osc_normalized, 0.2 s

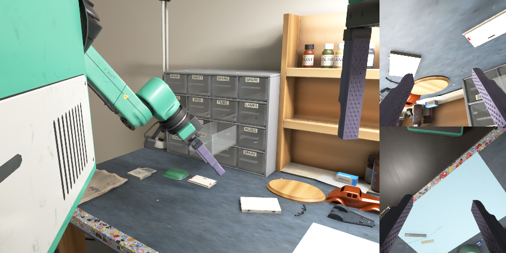R 384 73 287, 0 0 -100, 0 100 0, 80. L 317 534 90, 59 13 -80, -21 98 1, 80. Camera 188 -158 367, 10 96 -25, 99 -11 -2

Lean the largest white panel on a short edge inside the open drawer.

[0.000, 0.000, 0.000, 0.000, 0.000, 0.000, -1.00, 0.067, -0.102, -0.057, -0.003, 0.020, -0.209, -1.00]
